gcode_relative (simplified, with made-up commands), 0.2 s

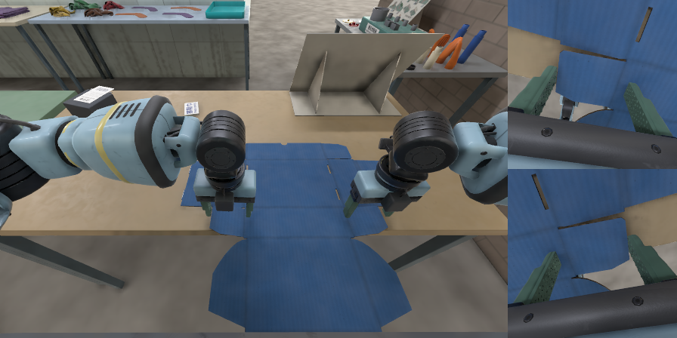R 429 -262 858, 0 -6 -100, 0 -100 6, 80. L 430 58 858, 0 5 -100, 0 -100 -5, 80. Base. Head 0 49. Camera 209 0 1256, 66 0 -75, 0 -100 0

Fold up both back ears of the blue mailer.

T1 G91 G1 X0.0 Y-1.8 Z-9.6 A6.4 B0.0 C0.2 S79.9
T2 G91 G1 X0.2 Y1.5 Z-9.1 A-6.6 B-0.1 C0.0 S80.0
